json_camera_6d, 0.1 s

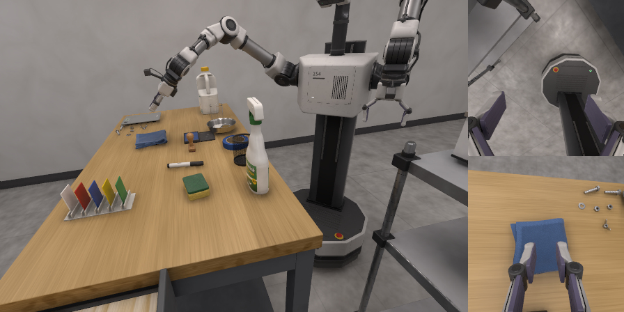R -363 -222 1061, -62 70 35, -21 -58 79, 26. L 497 -110 787, 7 89 45, -83 -20 52, 96. Camera 1339, -7 -89 -45
{"right": {"position": [-0.363, -0.222, 1.061], "rotation": [-0.753, -0.421, -0.506, -0.208, -0.578, 0.789], "gripper": 0.026}, "left": {"position": [0.497, -0.110, 0.787], "rotation": [-0.549, 0.414, -0.726, -0.832, -0.198, 0.518], "gripper": 0.096}}

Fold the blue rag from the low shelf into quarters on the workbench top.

{"right": {"position": [-0.372, -0.246, 1.068], "rotation": [-0.774, -0.481, -0.411, -0.199, -0.432, 0.880], "gripper": 0.026}, "left": {"position": [0.496, -0.110, 0.787], "rotation": [-0.550, 0.413, -0.726, -0.832, -0.197, 0.518], "gripper": 0.096}}
